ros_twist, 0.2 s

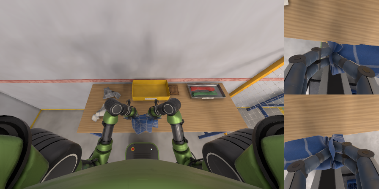R 323 -82 315, 8 -1 -100, -3 -100 1, 0, tips 0 -7 141, 12 8 144, -12 7 144. L 323 77 315, 8 2 -100, 3 -100 -1, 0, tips 0 6 142, 12 -8 144, -12 -8 144. Base. Head 0 58. Camera 101 0 978, 53 0 -85, 0 -100 0

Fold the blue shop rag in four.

right_twist: {linear: {x: -0.045, y: -0.005, z: -0.062}, angular: {x: 0.00, y: 0.06, z: 0.02}}
right_gripper: {position: 0.000}
right_thumb: {thumb_x: 0.000, thumb_y: 0.000, thumb_z: 0.000}
right_index: {index_x: 0.000, index_y: 0.000, index_z: 0.000}
right_middle: {middle_x: 0.000, middle_y: 0.000, middle_z: 0.000}
left_twist: {linear: {x: -0.046, y: -0.002, z: -0.063}, angular: {x: 0.01, y: 0.06, z: -0.01}}
left_gripper: {position: 0.000}
left_thumb: {thumb_x: 0.000, thumb_y: 0.000, thumb_z: 0.000}
left_index: {index_x: 0.000, index_y: 0.000, index_z: 0.000}
left_middle: {middle_x: 0.000, middle_y: 0.000, middle_z: 0.000}
cmd_vel: {linear: {x: 0.000, y: 0.000}, angular: {z: 0.00}}
head: {pan: 0.00, tilt: 0.00}
